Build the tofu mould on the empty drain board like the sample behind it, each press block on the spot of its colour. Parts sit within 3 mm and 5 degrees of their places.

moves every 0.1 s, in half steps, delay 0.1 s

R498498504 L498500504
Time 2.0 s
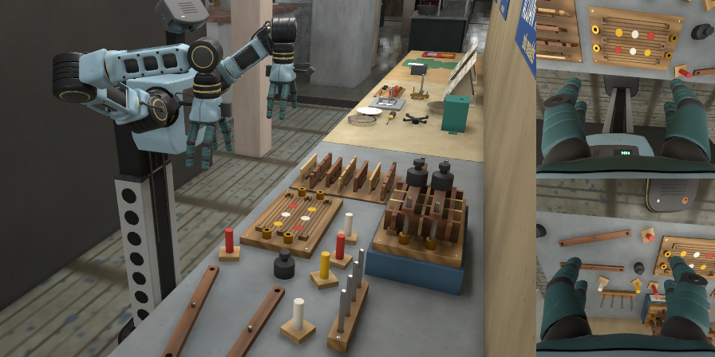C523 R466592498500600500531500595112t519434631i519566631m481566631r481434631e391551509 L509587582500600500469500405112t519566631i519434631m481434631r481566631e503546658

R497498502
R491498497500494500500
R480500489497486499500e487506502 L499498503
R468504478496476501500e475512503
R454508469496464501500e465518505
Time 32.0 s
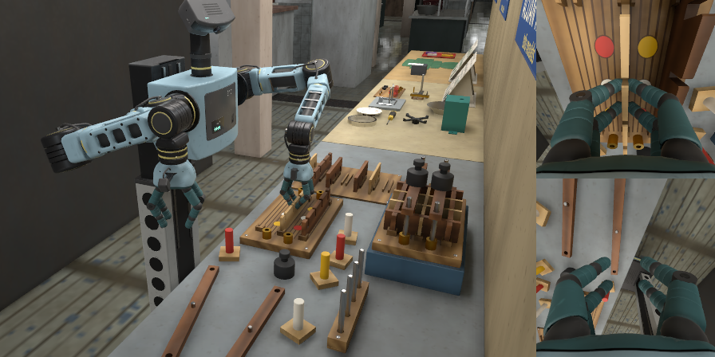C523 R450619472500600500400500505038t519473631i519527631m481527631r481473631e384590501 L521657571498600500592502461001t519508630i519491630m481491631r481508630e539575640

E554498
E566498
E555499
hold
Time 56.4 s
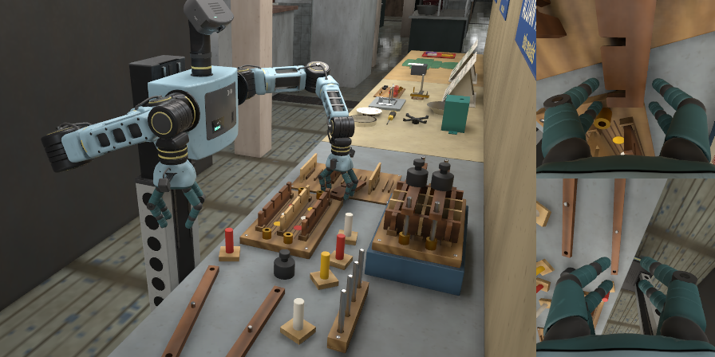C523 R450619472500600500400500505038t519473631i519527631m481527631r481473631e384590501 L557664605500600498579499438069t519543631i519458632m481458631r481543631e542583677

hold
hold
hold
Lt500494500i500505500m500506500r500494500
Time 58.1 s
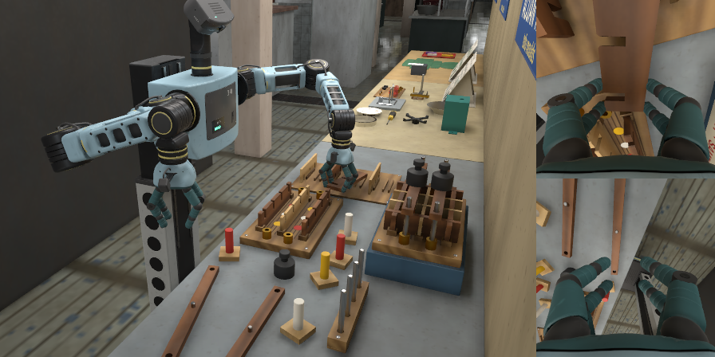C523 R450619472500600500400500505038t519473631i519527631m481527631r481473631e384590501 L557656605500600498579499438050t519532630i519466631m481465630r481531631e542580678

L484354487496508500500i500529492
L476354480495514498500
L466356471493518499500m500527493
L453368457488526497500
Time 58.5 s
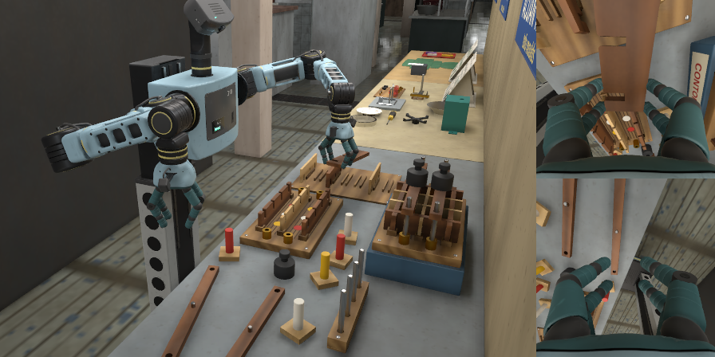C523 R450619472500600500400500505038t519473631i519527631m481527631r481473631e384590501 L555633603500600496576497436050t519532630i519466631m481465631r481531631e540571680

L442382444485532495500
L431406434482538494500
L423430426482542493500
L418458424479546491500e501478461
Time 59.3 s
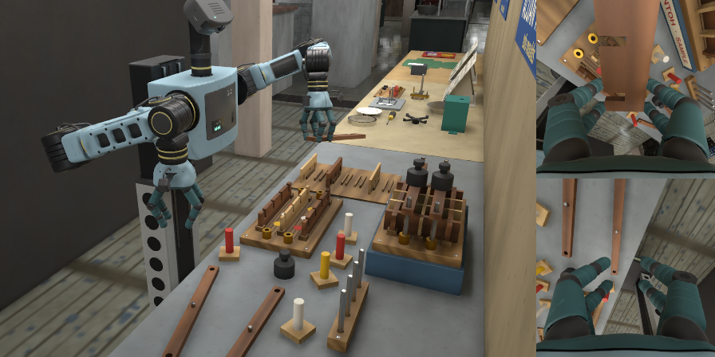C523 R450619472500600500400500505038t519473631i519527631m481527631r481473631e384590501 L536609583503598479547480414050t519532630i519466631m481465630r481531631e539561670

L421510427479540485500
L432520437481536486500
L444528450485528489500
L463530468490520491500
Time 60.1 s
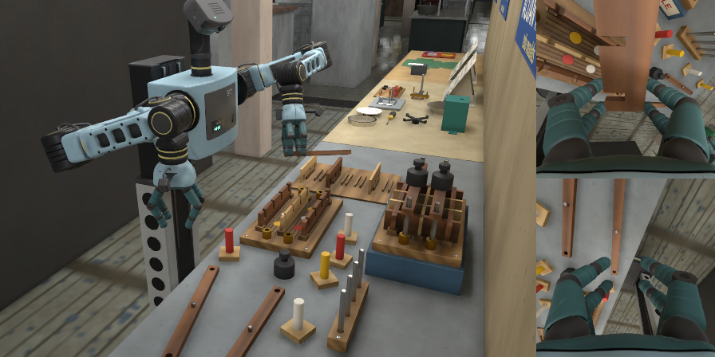C523 R450619472500600500400500505038t519473631i519527631m481527631r481473631e384590501 L518615565505592462512462408050t519532630i519466631m481465631r481531631e540563658

L499500503
hold
hold
R506498508502496499500t500503499i500496499m500496499r500504499
R514496513504492500500t500511497i500483495m500483495r500517495
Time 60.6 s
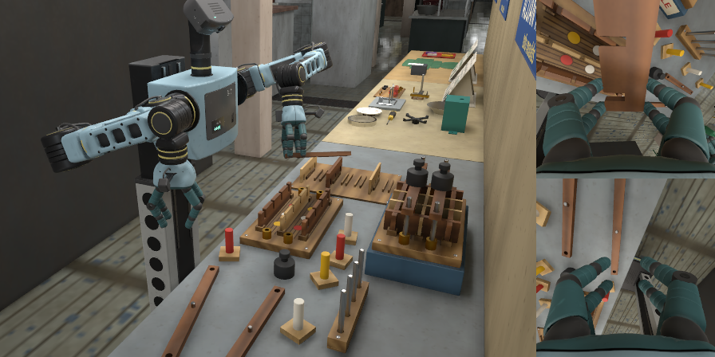C523 R450619472500600500400500505037t519473631i519527631m481527631r481473631e384590501 L518615564505592461512461409050t519532630i519466631m481465630r481531631e540563658

R531492526512482502500t500504499i500494499m500494499r500506499e520480481
R546490537518474501500t500512496i500482494m500482494r500518494e534470473 Le499500498
R561488548523466499500t500498501i500505502m500505502r500495502
R571488555527460497500t500497502
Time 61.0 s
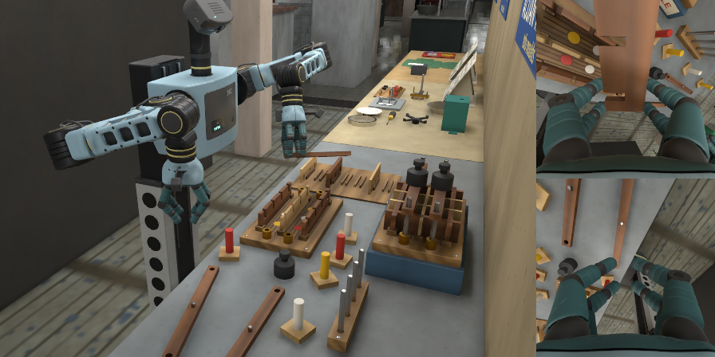C523 R455618476499600506400499495013t519483628i519513628m481513628r481487628e387587499 L517615564505592461512461409050t519532630i519466631m481465630r481531631e540563658

R574488558531458496500
R574488558530456494500
R575486560532458493500
R575486560531458491500
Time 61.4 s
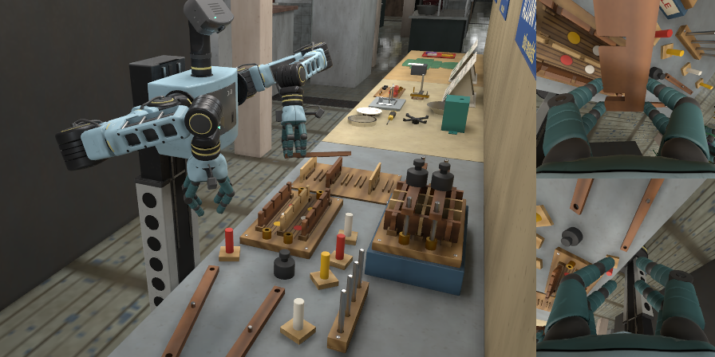C523 R467616485497598522404503472027t519478631i519521631m481521631r481479631e396585492 L518615564505592461512461409050t519532630i519466631m481465630r481531631e540563658

R575486560530458489500
R575488560531460487500
R575488560531460485500
R575488560532460484500
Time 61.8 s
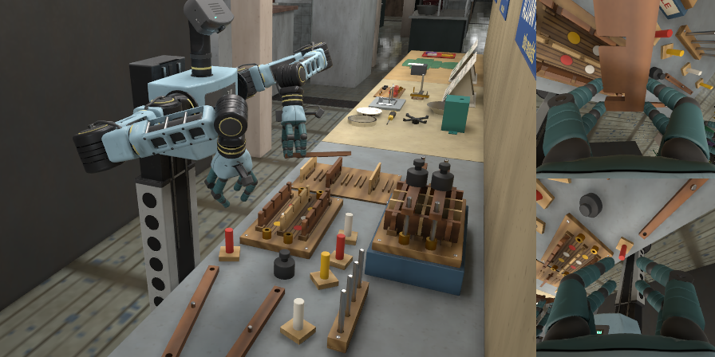C523 R479614494495593537413515453027t519478631i519522631m481522631r481478631e408584487 L518615564505592461512461409050t519532630i519466631m481465630r481531631e540563658

R575486560532462482500
R575486560531462480500
R575486560532464478500e573498493
R575488560532464478500e574498495
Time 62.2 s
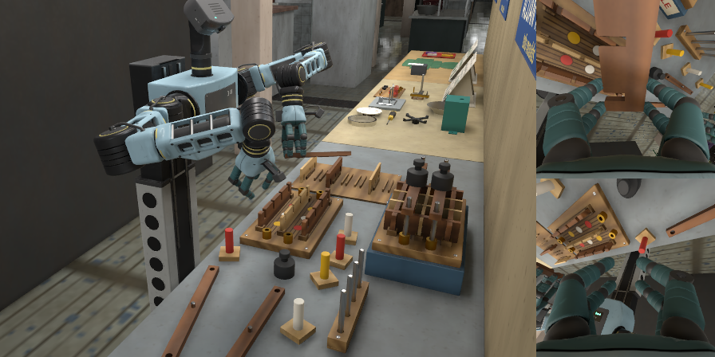C523 R491612503494586551427531439027t519478631i519522631m481522631r481478631e420584485 L518615564505592461512461409050t519532630i519466631m481465630r481531631e540563658

R575488560534466477500
R575488560533468475500
R575488560532468473500
R575488560531470472500
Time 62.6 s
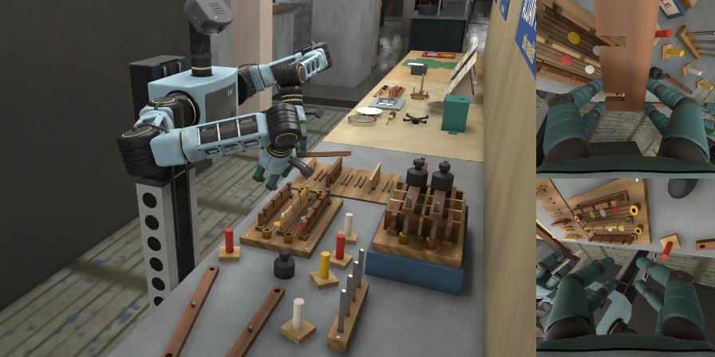C523 R503610513492576565445551434027t519478631i519522631m481522631r481478631e432584484 L518615564505592461512461409050t519532630i519466631m481465630r481531631e540563658

R576488561533470471500
R576488561532472469500
R576490561532474469500
R575490560532474469500
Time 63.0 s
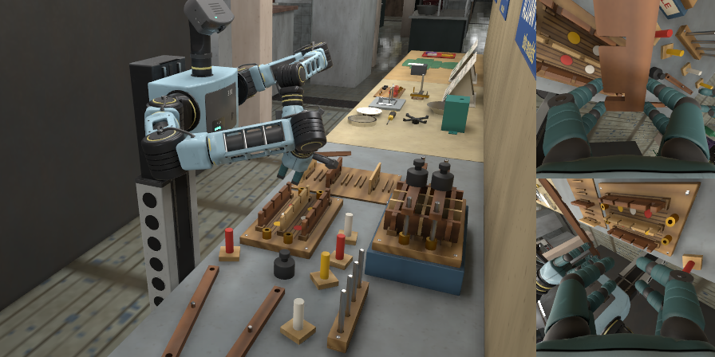C523 R514608521491566575462567436027t519478631i519522631m481522631r481478631e444586486 L518615564505592461512461409050t519532630i519466631m481465630r481531631e540563658

R575490560534476466500
R575488560534478466500e579516532
R569490560532480467500
R562494560528484469500
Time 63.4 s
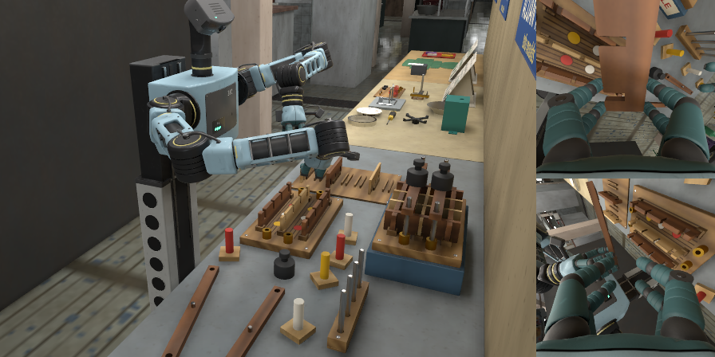C523 R528606531490551585487584448027t519478631i519522631m481522631r481478631e456590490 L518615564505592461512461409050t519532630i519466631m481465630r481531631e540563658

R548504573524488475500
R534516586517490480500
R518524588512494486500
R505528583
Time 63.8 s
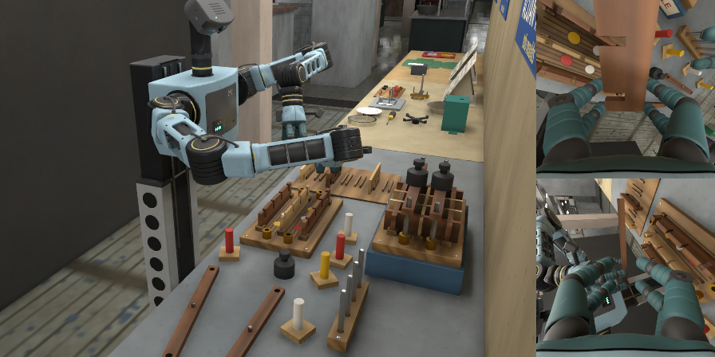C523 R536607542489541590502591459027t519478631i519522631m481522631r481478631e465593494 L518615564505592461512461409050t519532630i519466631m481465630r481531631e540563658

R498522566
R494518548
R495510528
hold
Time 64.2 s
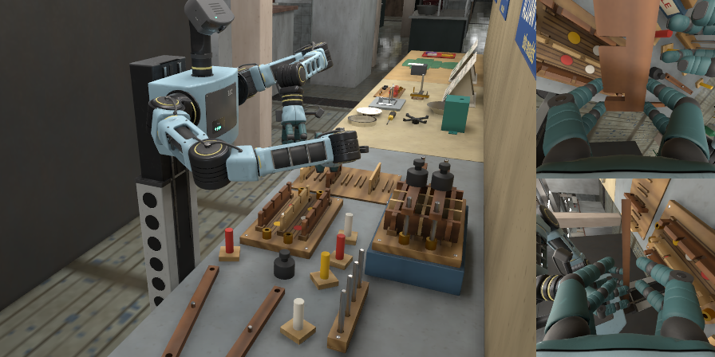C523 R536610552490540591505592460027t519478631i519522631m481522631r481478631e466596495 L518615565505592461512461409050t519532630i519466631m481465630r481531631e540563658

hold
hold
hold
R497502512
R495506524
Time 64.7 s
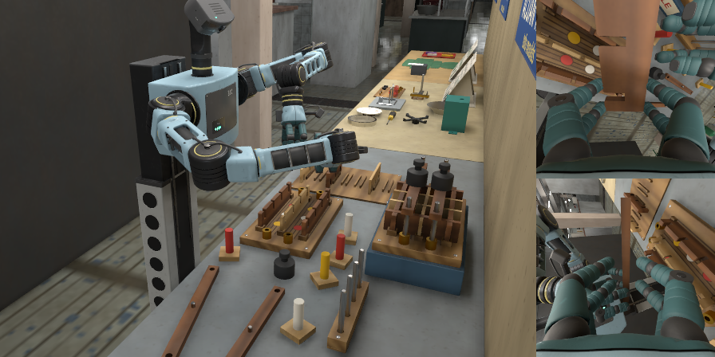C523 R536611553490540591505592460027t519478631i519522631m481522631r481478631e465597495 L518615564505592461512461409050t519532630i519466631m481465630r481531631e540563658

R493512535
R494514542
R495514539
R494512533
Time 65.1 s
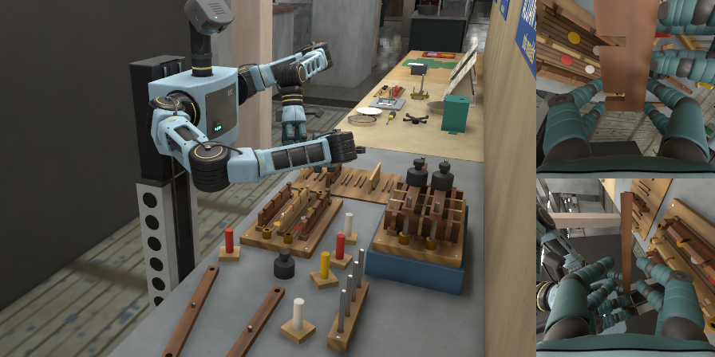C523 R535613558490540591505592460027t519478631i519522631m481522631r481478631e465598495 L518615564505592461512461409050t519532630i519466631m481465630r481531631e540563658

R496508521
R497504512
hold
hold
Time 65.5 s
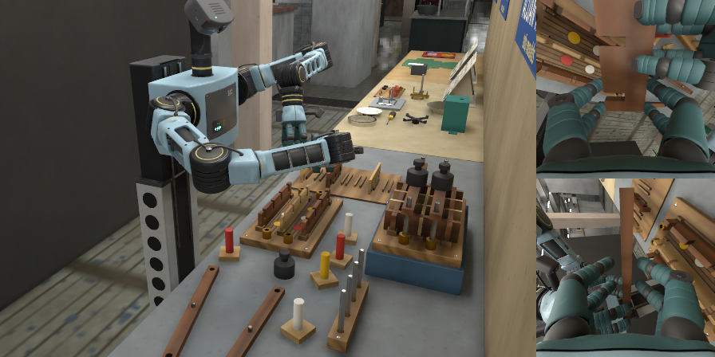C523 R535614562490540591505592460027t519478631i519522631m481522631r481478631e466599496 L518615564505592461512461409050t519532630i519466631m481465630r481531631e540563658

hold
Rt500505500i500496500m500496500r500504500
hold
Rt500505500i500496500m500496500r500504500
Rt500505500i500496500m500496500r500504500
Rt500505500i500496500m500496500r500504500
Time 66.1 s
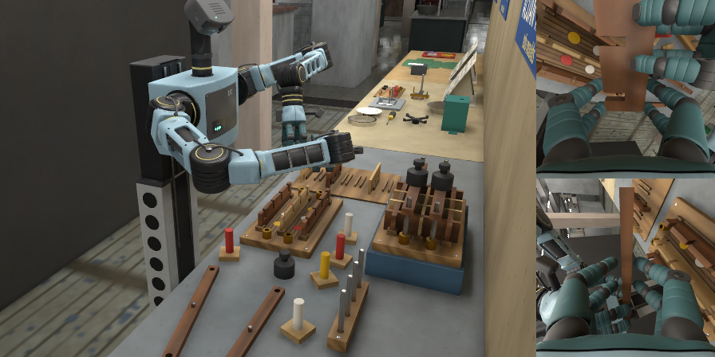C523 R535615562490540591505592460019t519483631i519518631m481518631r481482631e466599496 L518615564505592461512461409050t519532630i519466631m481465630r481531631e540563658

Rt500505500i500496500m500496500r500504500
Rt500505500i500496500m500496500r500504500
Rt500505500i500496500m500496500r500504500
Rt500500499i500501500m500501500r500504500
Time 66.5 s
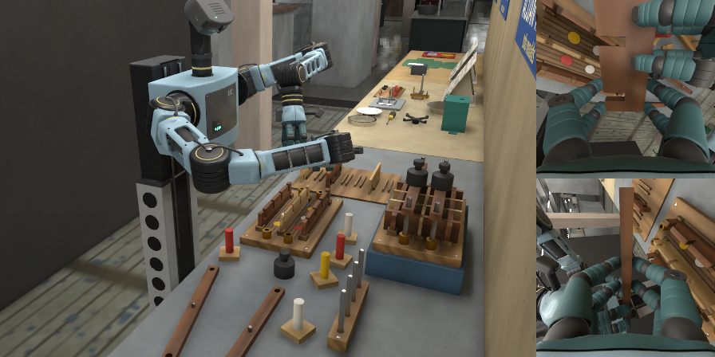C523 R535615562490540591505592460010t519488631i519515631m481515631r481486631e466599496 L518615564505592461512461409050t519532630i519466631m481465630r481531631e540563658

Rt500499499r500504500
Rt500502499i500499499m500499499r500499500
Rt500511496i500484494m500485494r500513494
Rt500520491i500472486m500472486r500525486
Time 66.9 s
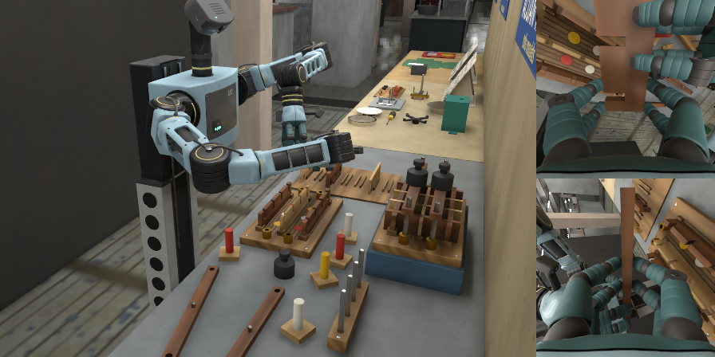C523 R535614562490540591505592460010t519489631i519515631m481515631r481488631e466599496 L518615564505592461512461409050t519532630i519466631m481465630r481531631e540563658

Rt500525486i500464478m500464478r500534477
Rt500524486r500532478
Rm500466478
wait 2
Lt500492499i500515498m500514498r500487498
Lt500499500i500499500m500499500r500499500
Lt500502500i500498500m500498500r500502500
Lt500504500i500496500m500496500r500504500
Lt500511500i500490500m500490500r500511500
Lt500511500r500512500
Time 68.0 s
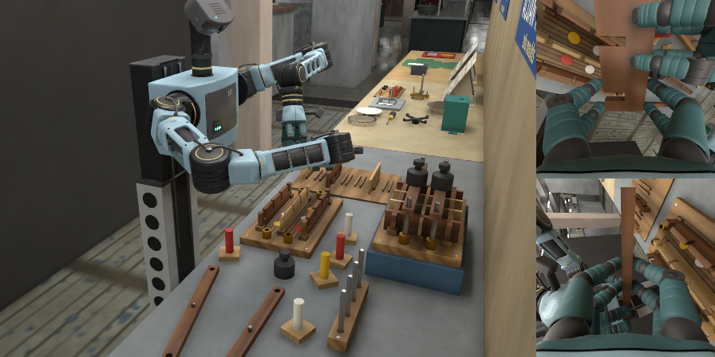C523 R535615562490540591505592460005t519491630i519513630m481512630r481491630e466599496 L518615564505592461512461409054t519534631i519463631m481463631r481534631e540563658

Lt500507500i500495500m500495500r500508500
hold
L498494505
L498482510
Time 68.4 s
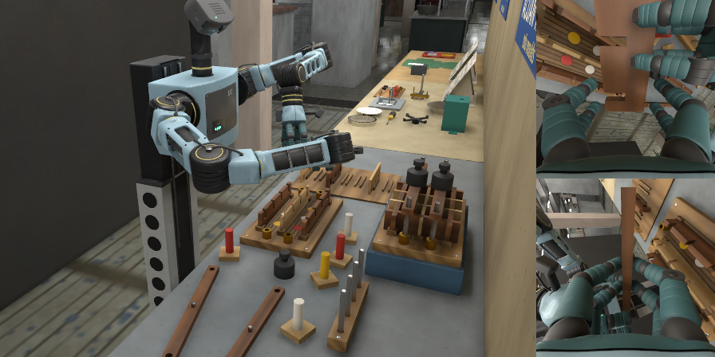C523 R535615562490540591505592460005t519491630i519513630m481512630r481491630e466599496 L518615564505592461512461409072t519544631i519456631m481455631r481544631e540563658

L497460519
L495434530
L494418544e487470540
L499412559503498501500
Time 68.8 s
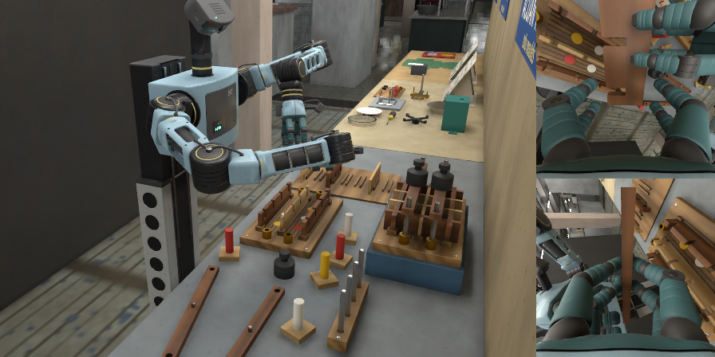C523 R535615562490540591505592460005t519491630i519513630m481512630r481491630e466599496 L517610567505592461512461409072t519544631i519456631m481455631r481544631e539561660

L505428578503494503500
L513456599507490506500
L521484617509486507500
L527504630510482509500
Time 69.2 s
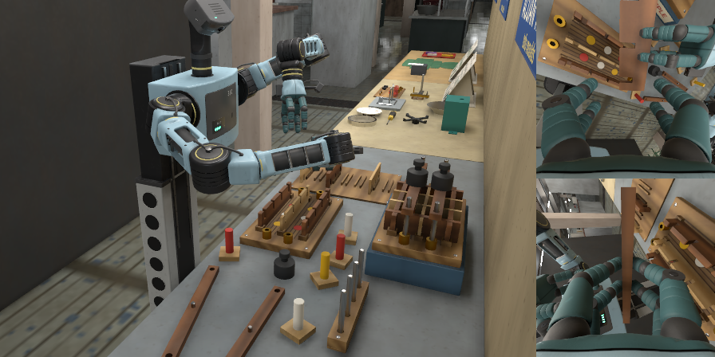C523 R535615562490540591505592460005t519491630i519513630m481512630r481491630e466599496 L518598577505593462514462409072t519544631i519456631m481455631r481544631e537558671

L530516637513480510500
L530522639513480510500
L531524641515480509500e454544617
L531526641514478507500
